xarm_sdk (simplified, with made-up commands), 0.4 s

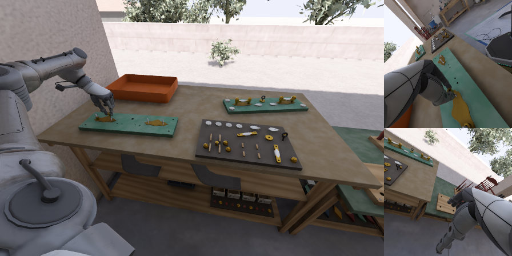R 501 -450 255, 0 0 -100, 100 0 0, 104, tips 9 -10 133, 25 112 135, 7 113 135, -11 113 131. L 478 714 70, 3 -3 -100, -38 92 -4, 1, tips 17 -38 134, 18 -63 136, 7 -49 68, -12 -46 60. Base. Head 29 39. Camera 128 43 483, 68 38 -63, 49 -87 0
right.set_servo_cartesian([501.2, -450.1, 254.8, -179.9, 0.0, 90.0])
right.set_gripper_position(850)
right.move_thumb(8.8, -10.0, 133.1)
right.move_index(24.9, 112.2, 134.9)
right.move_middle(6.5, 112.7, 135.3)
right.move_ring(-11.4, 113.1, 131.3)
left.set_servo_cartesian([478.2, 713.6, 70.0, -178.0, 0.8, -157.4])
left.set_gripper_position(10)
left.move_thumb(16.5, -38.3, 134.2)
left.move_index(17.6, -63.0, 135.6)
left.move_middle(7.0, -48.5, 67.9)
left.move_ring(-11.6, -46.3, 60.1)
base.move(0.0, 0.0, 0.0)
head.move(29.4, 38.6)

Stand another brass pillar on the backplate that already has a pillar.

right.set_servo_cartesian([501.2, -450.2, 254.8, -179.9, -0.1, 89.9])
left.set_servo_cartesian([479.2, 713.5, 59.6, -177.9, 0.8, -157.4])
left.set_gripper_position(4)
left.move_thumb(17.5, -47.2, 131.1)
left.move_index(18.8, -53.4, 132.5)
left.move_middle(7.0, -48.5, 67.8)
left.move_ring(-11.6, -46.4, 60.0)
head.move(29.3, 38.7)
